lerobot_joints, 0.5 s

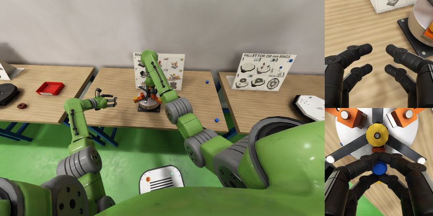R joints -14 32 45 34 56 -144 116, 627 -60 175, 1 -1 -100, 70 -71 2, 0, tips 19 -3 146, 18 6 146, -18 4 147, -18 -5 146. L joints 20 -16 95 12 67 -78 45, 641 230 141, 61 -46 -64, -60 -80 0, 19, tips 18 18 147, 18 -18 147, -18 -18 147, -18 18 146. Torso joints 760. Base. Camera 104 -14 744, 55 -12 -83, -21 -98 0
{"right_j1.pos": -14.5, "right_j2.pos": 32.1, "right_j3.pos": 45.1, "right_j4.pos": 34.2, "right_j5.pos": 55.8, "right_j6.pos": -143.6, "right_j7.pos": 116.1, "right_grip.pos": 0, "right_thumb_x.pos": 19.2, "right_thumb_y.pos": -3.0, "right_thumb_z.pos": 145.8, "right_index_x.pos": 18.4, "right_index_y.pos": 6.4, "right_index_z.pos": 146.5, "right_middle_x.pos": -18.4, "right_middle_y.pos": 4.3, "right_middle_z.pos": 146.6, "right_ring_x.pos": -18.4, "right_ring_y.pos": -5.2, "right_ring_z.pos": 146.5, "left_j1.pos": 20.1, "left_j2.pos": -16.1, "left_j3.pos": 94.8, "left_j4.pos": 12.0, "left_j5.pos": 67.0, "left_j6.pos": -77.7, "left_j7.pos": 44.8, "left_grip.pos": 15, "left_thumb_x.pos": 18.1, "left_thumb_y.pos": 17.6, "left_thumb_z.pos": 146.9, "left_index_x.pos": 18.4, "left_index_y.pos": -17.9, "left_index_z.pos": 146.6, "left_middle_x.pos": -18.4, "left_middle_y.pos": -18.0, "left_middle_z.pos": 146.5, "left_ring_x.pos": -18.4, "left_ring_y.pos": 17.9, "left_ring_z.pos": 146.4, "t1.pos": 759.6, "forward.pos": 0.0, "left.pos": 0.0, "turn_left.pos": 0.0}

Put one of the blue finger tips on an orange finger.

{"right_j1.pos": -14.5, "right_j2.pos": 32.7, "right_j3.pos": 42.6, "right_j4.pos": 35.5, "right_j5.pos": 55.3, "right_j6.pos": -142.8, "right_j7.pos": 115.6, "right_grip.pos": 0, "right_thumb_x.pos": 18.1, "right_thumb_y.pos": 25.0, "right_thumb_z.pos": 126.8, "right_index_x.pos": 18.4, "right_index_y.pos": -33.6, "right_index_z.pos": 116.0, "right_middle_x.pos": -18.4, "right_middle_y.pos": -35.8, "right_middle_z.pos": 115.5, "right_ring_x.pos": -18.4, "right_ring_y.pos": 34.9, "right_ring_z.pos": 116.0, "left_j1.pos": 20.0, "left_j2.pos": -15.8, "left_j3.pos": 96.2, "left_j4.pos": 9.9, "left_j5.pos": 67.0, "left_j6.pos": -77.4, "left_j7.pos": 44.5, "left_grip.pos": 16, "left_thumb_x.pos": 18.2, "left_thumb_y.pos": 17.6, "left_thumb_z.pos": 146.9, "left_index_x.pos": 18.4, "left_index_y.pos": -17.5, "left_index_z.pos": 146.7, "left_middle_x.pos": -18.4, "left_middle_y.pos": -18.3, "left_middle_z.pos": 146.3, "left_ring_x.pos": -18.4, "left_ring_y.pos": 18.0, "left_ring_z.pos": 146.3, "t1.pos": 756.2, "forward.pos": 0.1, "left.pos": 0.0, "turn_left.pos": 0.0}
